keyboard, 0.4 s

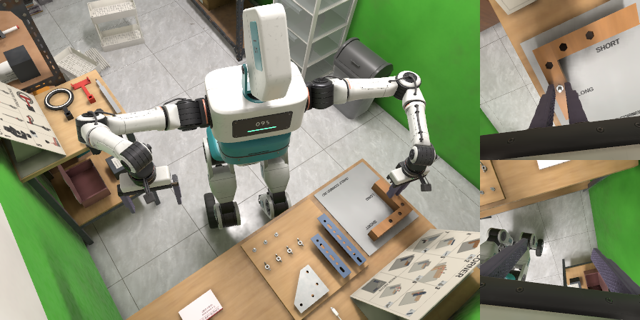R -245 1016 489, 0 100 0, -98 0 -21, 128. L 588 1243 648, 0 100 0, -94 0 -35, 20. Base. Camera 1312, 1 84 54, 100 -1 0

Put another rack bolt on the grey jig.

L> a2 r9
